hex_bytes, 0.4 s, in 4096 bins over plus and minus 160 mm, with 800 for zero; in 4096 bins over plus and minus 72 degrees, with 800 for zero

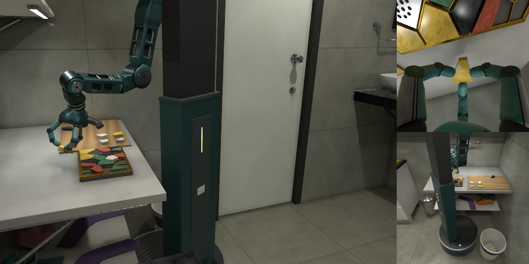R -476 395 1079, -33 91 -27, -29 -36 -89, 30, tips 0 -25 137, 20 12 136, -19 11 137. Base. Camera 470, 0 29 96, 100 -1 0

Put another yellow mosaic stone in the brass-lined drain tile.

C118D27877F8892C83E59800800800800800800800800800800800800
